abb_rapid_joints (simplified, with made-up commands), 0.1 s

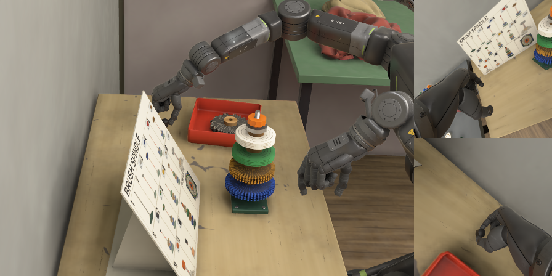R joints 106 37 -110 70 -105 46 -136, 703 -254 38, 0 0 -100, 100 0 0, 7, tips 16 31 124, 16 62 125, 6 44 64, -10 41 57, -22 41 52. L joints 68 88 -23 127 87 -90 38, 395 365 242, 0 0 -100, -100 0 0, 36, tips 15 -12 124, 15 -81 125, 6 -44 74, -10 -40 66, -22 -39 59. Torso joints 174. Base. Camera 724 1479 1027, -7 -85 -51, -100 5 6
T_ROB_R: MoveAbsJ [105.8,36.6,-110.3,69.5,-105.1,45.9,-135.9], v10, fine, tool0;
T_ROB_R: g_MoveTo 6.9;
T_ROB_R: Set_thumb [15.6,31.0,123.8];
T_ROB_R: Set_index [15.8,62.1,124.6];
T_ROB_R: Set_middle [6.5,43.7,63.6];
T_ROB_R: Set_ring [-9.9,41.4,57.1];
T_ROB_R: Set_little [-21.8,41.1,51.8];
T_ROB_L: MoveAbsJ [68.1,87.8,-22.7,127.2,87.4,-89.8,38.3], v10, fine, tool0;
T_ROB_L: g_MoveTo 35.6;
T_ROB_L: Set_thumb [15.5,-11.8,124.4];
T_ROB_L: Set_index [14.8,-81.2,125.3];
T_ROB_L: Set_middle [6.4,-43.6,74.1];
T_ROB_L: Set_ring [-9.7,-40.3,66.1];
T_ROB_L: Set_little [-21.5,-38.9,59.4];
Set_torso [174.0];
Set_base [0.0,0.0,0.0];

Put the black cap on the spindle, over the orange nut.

T_ROB_R: MoveAbsJ [110.0,37.1,-110.0,76.6,-106.8,50.9,-130.3], v300, fine, tool0;
T_ROB_R: g_MoveTo 0.0;
T_ROB_R: Set_thumb [16.5,43.2,120.7];
T_ROB_R: Set_index [17.0,51.0,121.4];
T_ROB_R: Set_middle [6.5,44.8,62.6];
T_ROB_R: Set_ring [-9.9,42.4,56.1];
T_ROB_R: Set_little [-21.5,41.2,51.5];
T_ROB_L: g_MoveTo 35.4;
T_ROB_L: Set_index [14.9,-80.7,125.3];
T_ROB_L: Set_middle [6.4,-43.6,74.2];
T_ROB_L: Set_ring [-9.8,-40.2,65.5];
T_ROB_L: Set_little [-21.6,-39.5,59.1];
Set_base [-0.2,0.0,0.0];
